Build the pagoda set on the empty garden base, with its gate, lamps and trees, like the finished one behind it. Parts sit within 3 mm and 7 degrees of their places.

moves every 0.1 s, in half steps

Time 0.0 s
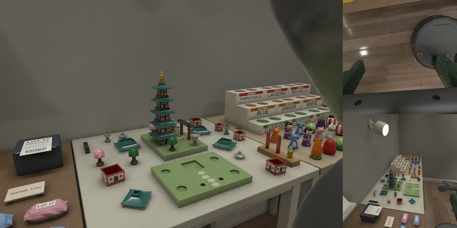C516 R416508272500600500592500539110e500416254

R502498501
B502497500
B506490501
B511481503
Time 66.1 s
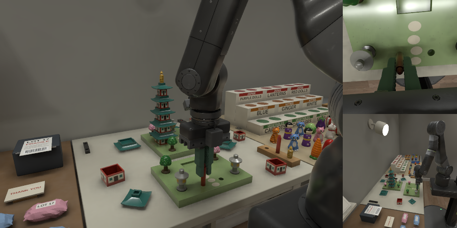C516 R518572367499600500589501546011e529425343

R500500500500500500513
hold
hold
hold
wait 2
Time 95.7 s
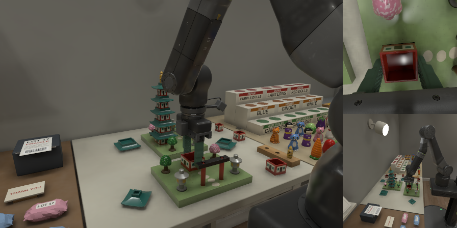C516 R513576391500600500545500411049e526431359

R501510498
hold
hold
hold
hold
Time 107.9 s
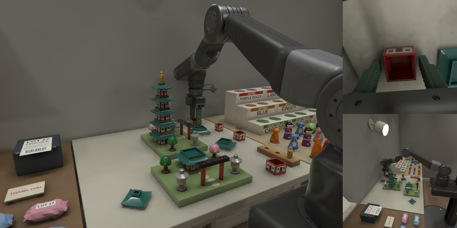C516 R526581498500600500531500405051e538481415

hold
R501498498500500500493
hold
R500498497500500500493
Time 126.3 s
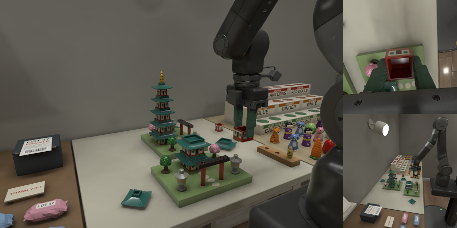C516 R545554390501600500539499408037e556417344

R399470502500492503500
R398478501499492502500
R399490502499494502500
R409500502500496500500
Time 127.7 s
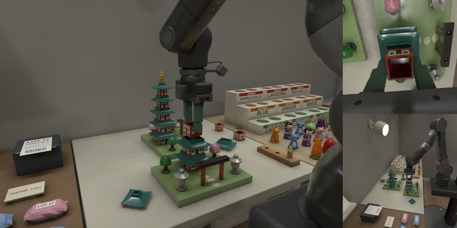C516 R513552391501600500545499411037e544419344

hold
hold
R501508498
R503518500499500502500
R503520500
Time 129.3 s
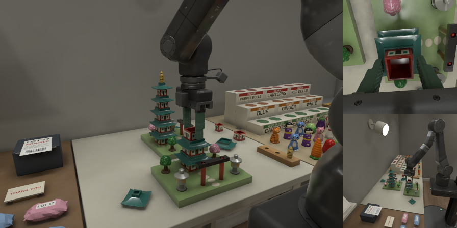C516 R513556391501600500545499411050e541421347

R502468501500500500504
R510462510500498500500
R520466523500494500500
R536478548500488500500
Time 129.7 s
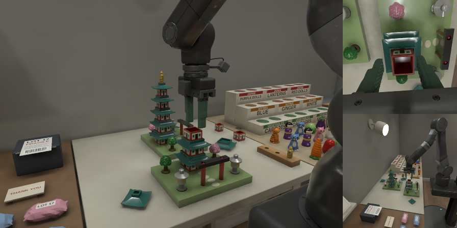C516 R516549395501600500548499412053e546419344

R552496569500482500500
R561512581500478500500
R562524582502476501500
R561532581502474501500
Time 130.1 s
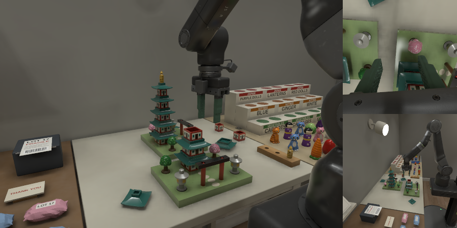C516 R529552412500600500562500421054e548421354

R561540578500472500500
R559548577500472500500
R556554575503474500500
R550556565503476500500
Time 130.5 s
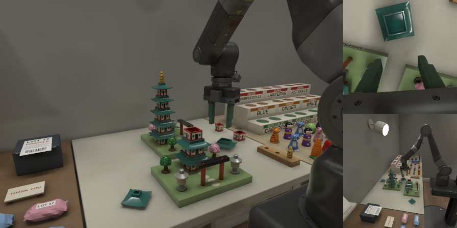C516 R541563428500600499576500435054e548428371

R545554556503480500500
R532546540500486500500
R518534522500492500500
R508518509
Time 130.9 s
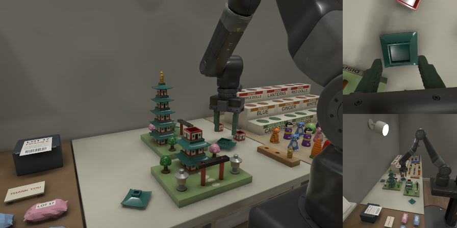C516 R547572436499600499582500443054e549436383

hold
hold
hold
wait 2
R497498498
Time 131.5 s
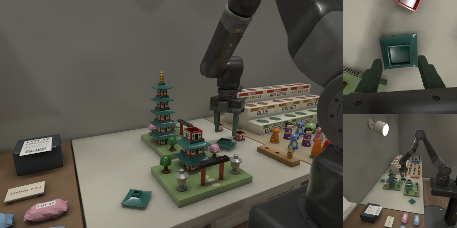C516 R547572436499600500582500443054e549437384

hold
hold
hold
R501516498501500498500
R502532497
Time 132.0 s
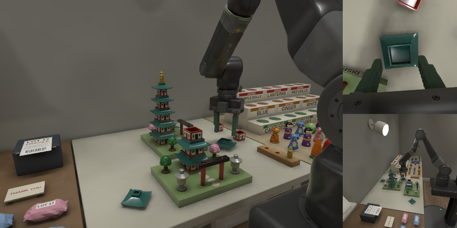C516 R547573436500600500582500443054e548437385

R500540497
R500534497
R500520497
R501506498
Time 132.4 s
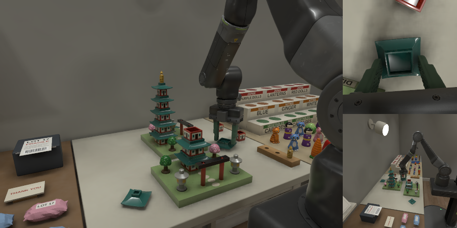C516 R547580436500600500582500443054e547441389

hold
R501500498500498500493
hold
hold
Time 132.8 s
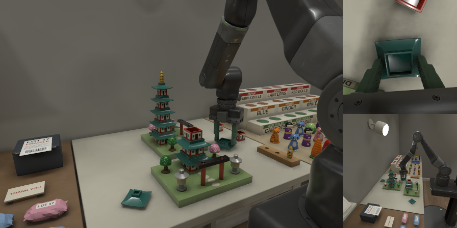C516 R547581436500600500582500443047e547442389

R498498499502500501493
hold
R501498498500500500493
hold
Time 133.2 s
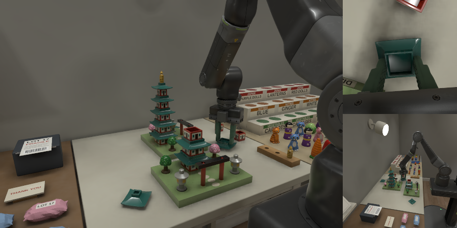C516 R547580436500600500582500443040e547441389

hold
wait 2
R497482495500496500500
R491462485500490500500
R479440471500480500500
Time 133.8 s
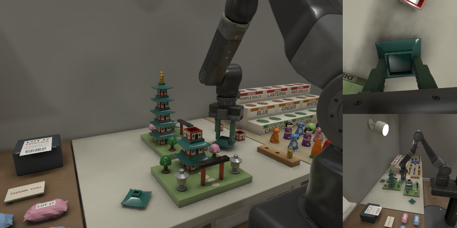C516 R546578435500600500584500445040e547439386

R469428458500472500500
R464426449500464500500
R462432447500462500500
R462440447500462500500
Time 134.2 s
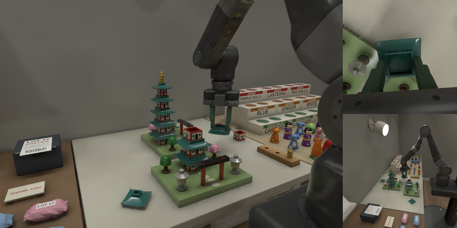C516 R539562425500600501595500468040e547428371

R464446449500460500500
R464448449500460500500
R464450449498462499500
R461454446497462500500
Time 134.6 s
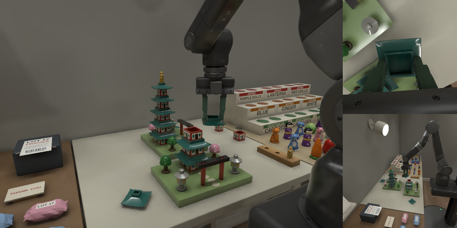C516 R530551414500600501600500497040e549422356

R461456443499460502500
R457460438500460500500
R454464436500462500500
R450476430499464502500
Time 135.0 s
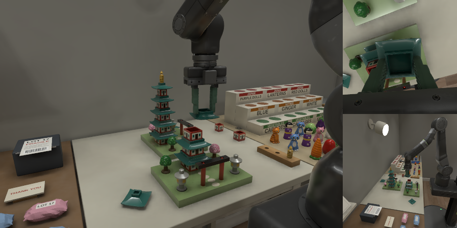C516 R521542401501600501596499526040e551417344

R451492433499468502500
R464512452500476500500
R483526474500484500500
R495522491
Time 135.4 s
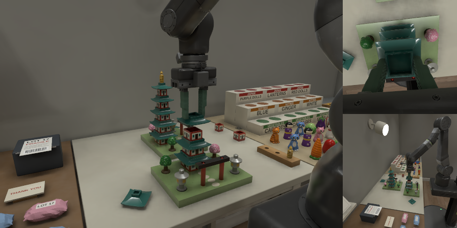C516 R513544391500600501590499544040e549417340

hold
hold
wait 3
R502498501
hold
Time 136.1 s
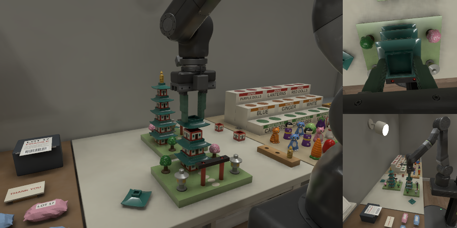C516 R513545391500600500590500545040e548417340

hold
hold
R503508500499498502500
R503516500
R501518498
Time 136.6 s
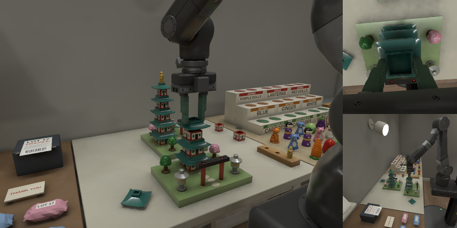C516 R513547391499600500589501545040e547418341

R500514500500500500513
R501508498
hold
hold
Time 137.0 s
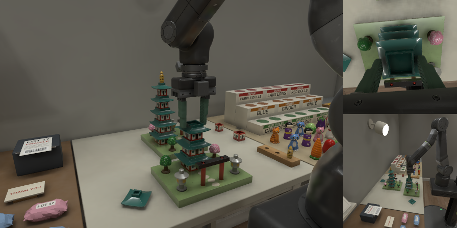C516 R513549391500600500589500545053e546418343

hold
hold
R502482501
R505464504500500500493
R521462522
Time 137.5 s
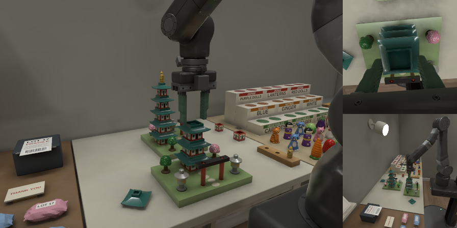C516 R514544392500600500589501545053e549417341

R539474544
R556496567
R568516579
R571528584
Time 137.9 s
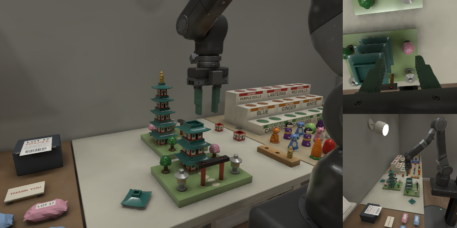C516 R526545406499600499589501545046e551418346

R572534583
R571538581
R571540581
R571540581
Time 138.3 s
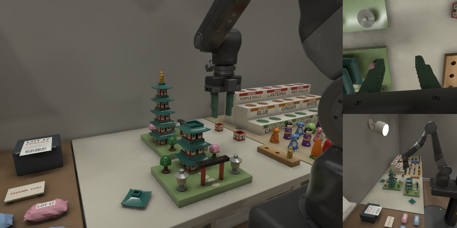C516 R541553424499600499589501545046e552423362

R569542580
R569544580
R568544579502502497500
R566544575
